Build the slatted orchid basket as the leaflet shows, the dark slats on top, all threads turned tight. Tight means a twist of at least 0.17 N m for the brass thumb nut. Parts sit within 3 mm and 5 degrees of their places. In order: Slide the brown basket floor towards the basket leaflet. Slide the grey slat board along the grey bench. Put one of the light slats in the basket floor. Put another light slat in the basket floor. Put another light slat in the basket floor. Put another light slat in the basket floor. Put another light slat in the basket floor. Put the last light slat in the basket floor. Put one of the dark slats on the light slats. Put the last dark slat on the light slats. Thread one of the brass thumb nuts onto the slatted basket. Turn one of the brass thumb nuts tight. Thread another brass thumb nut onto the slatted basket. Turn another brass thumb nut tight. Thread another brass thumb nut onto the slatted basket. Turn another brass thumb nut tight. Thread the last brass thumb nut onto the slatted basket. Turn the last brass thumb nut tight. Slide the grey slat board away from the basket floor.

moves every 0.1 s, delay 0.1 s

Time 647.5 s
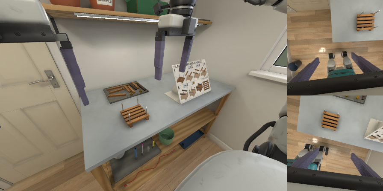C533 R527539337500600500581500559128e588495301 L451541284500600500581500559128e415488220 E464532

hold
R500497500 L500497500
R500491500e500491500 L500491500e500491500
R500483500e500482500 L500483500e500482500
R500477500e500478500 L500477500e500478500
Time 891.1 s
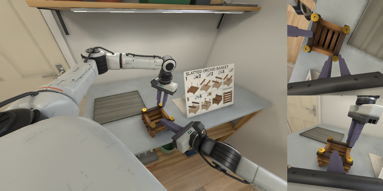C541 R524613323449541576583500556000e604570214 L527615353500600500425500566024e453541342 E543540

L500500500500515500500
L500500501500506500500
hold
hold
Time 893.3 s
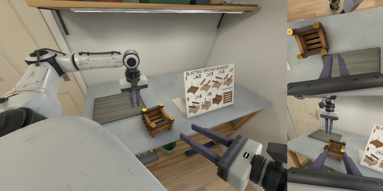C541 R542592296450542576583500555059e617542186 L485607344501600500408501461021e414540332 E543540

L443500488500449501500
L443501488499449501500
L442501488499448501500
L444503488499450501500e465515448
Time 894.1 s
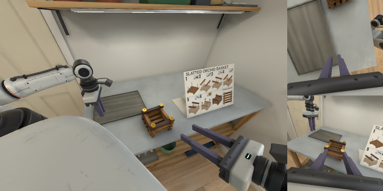C541 R542593296449542575583500556059e617541186 L441615335500600500522500403021e380552293 E543540

L493534499500494500500e498500494
L497523500501498500500e501503499
L500512500
L501504500
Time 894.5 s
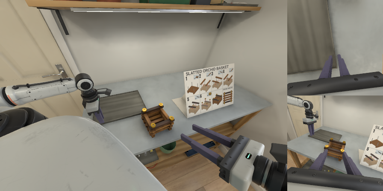C541 R542593296450542576583500556059e616541186 L438628334500600500531500405021e379552289 E543540

L500501500
hold
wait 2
L501506501
L501512501
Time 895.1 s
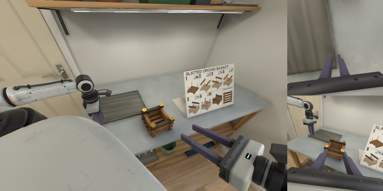C541 R542593296450542576583500556059e616541186 L438629334500600500531500405021e379552289 E543540

L500513501499500500500
L500510500
L500506500
L500503500
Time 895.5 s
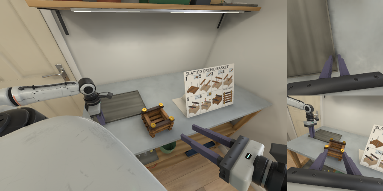C541 R542593296450542575583500556059e616541186 L438633334500600499531499405021e379551291 E543540

hold
hold
L500500500500500500479
hold
hold
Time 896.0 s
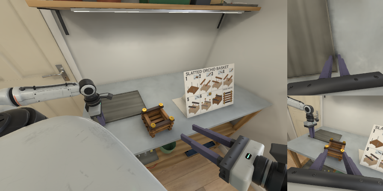C541 R542593296450542576583500556059e616541186 L438634334500600500531500405021e379551291 E543540

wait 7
L500499499
hold
hold
hold
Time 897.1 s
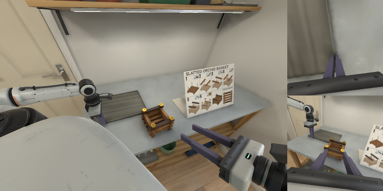C541 R542593296449542575583500556059e616541185 L438634334500600500531500405006e379551291 E543540

L503500507
L506500515
L510499525
L512499530e512500526
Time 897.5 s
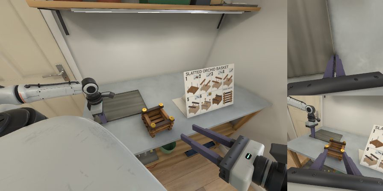C541 R542593296450542576583500556059e617541186 L439634337499600499531499405006e380551294 E543540

L513500533e514499528
L512500533e515497527
L513499533
L513499533
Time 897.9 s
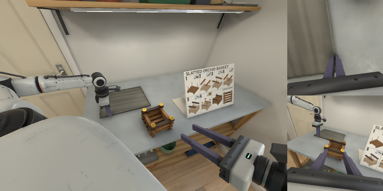C541 R542592296450542576583500555059e616540186 L445634352499600499531499405006e387549306 E543540

L513499533
L512500533
L513500532
L512500532
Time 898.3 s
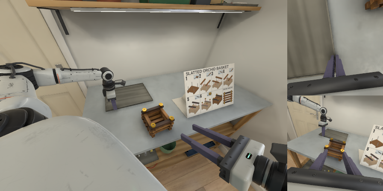C541 R542592296450542576583500555059e616540186 L450634366500600499531499405006e395547318 E543540

L511499529
L509499524
L507500519
L505500513501500500515
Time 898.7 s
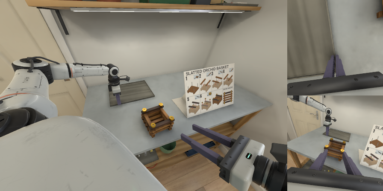C541 R542592296450542576583500555059e616540185 L455634377500600499531499405006e405545326 E543540

L503500507
hold
hold
L499500499
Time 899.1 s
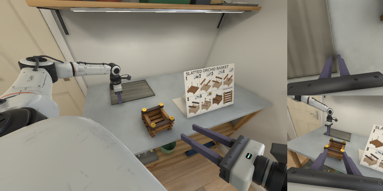C541 R542592296450542576583500556059e616540185 L456634380499600500531500405021e408544328 E543540

hold
hold
hold
L500489500
L500476499
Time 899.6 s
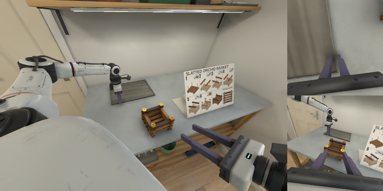C541 R542592296449542576583500556059e616540186 L456634380500600500531500405021e407544328 E543540

L500466496
L500461491500500500539
L499460483
L499462474
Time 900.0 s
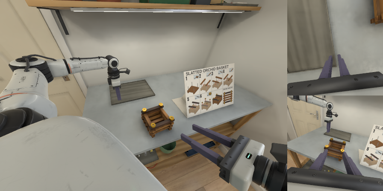C541 R542592296449542575583500556059e616540186 L456620378500600500531500405021e404544325 E543540

L499466467
L499471465
L499479472
L500486481
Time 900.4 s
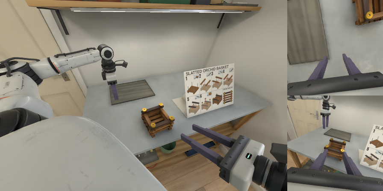C541 R542592296449542575583500556059e616540186 L455605365500600501531501405060e397545319 E543540

L501494490
L500499496
hold
L500500500
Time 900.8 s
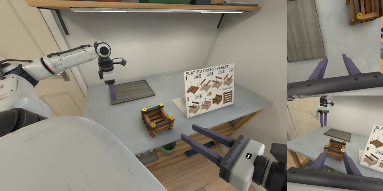C541 R542592296449542575583500556059e616540186 L455601360500600500531500405060e395546317 E543540

hold
hold
hold
hold
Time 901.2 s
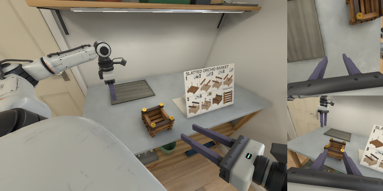C541 R542592296449542575583500556059e616540186 L455601360500600500531500405060e395545317 E543540

hold
hold
hold
hold
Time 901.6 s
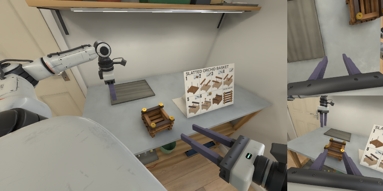C541 R542592296449542576583500556059e616540186 L455601360500600500531500405060e395545317 E543540

done
